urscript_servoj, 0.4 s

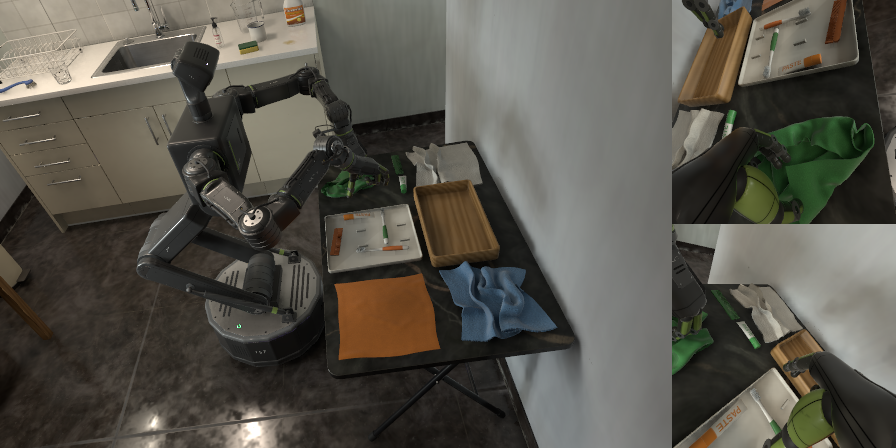R joints 87 54 -74 109 74 -71 31, 512 -185 139, 0 0 -100, 91 42 0, 96, tips 15 -12 123, 24 106 124, 6 106 125, -10 40 66, -21 39 60. L joints 87 29 -88 101 80 -74 23, 450 47 43, -20 24 -95, -61 72 32, 46, tips 15 -16 125, 24 -77 126, 6 -77 125, -10 -40 66, -21 -39 59. Torso joints 260. Base. Camera 547 -1335 1029, -10 74 -66, 99 0 -15
servoj([1.5147, 0.9403, -1.2918, 1.9029, 1.2855, -1.2440, 0.5467]) # right
rq_move(0) # right
set_thumb([0.015, -0.012, 0.123]) # right
set_index([0.024, 0.106, 0.124]) # right
set_middle([0.006, 0.106, 0.125]) # right
set_ring([-0.010, 0.040, 0.066]) # right
set_little([-0.021, 0.039, 0.060]) # right
servoj([1.5196, 0.5142, -1.5389, 1.7714, 1.4000, -1.2890, 0.4056]) # left
rq_move(133) # left
set_thumb([0.015, -0.016, 0.125]) # left
set_index([0.024, -0.077, 0.126]) # left
set_middle([0.006, -0.077, 0.125]) # left
set_ring([-0.010, -0.040, 0.066]) # left
set_little([-0.021, -0.039, 0.059]) # left
set_torso([0.260])
set_base([0.000, 0.000, 0.0000])

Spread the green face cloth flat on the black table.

set_ring([-0.010, 0.040, 0.065]) # right
set_little([-0.021, 0.039, 0.059]) # right
servoj([1.5012, 0.5152, -1.5478, 1.7713, 1.3788, -1.2730, 0.4072]) # left
rq_move(134) # left
set_thumb([0.015, -0.017, 0.124]) # left
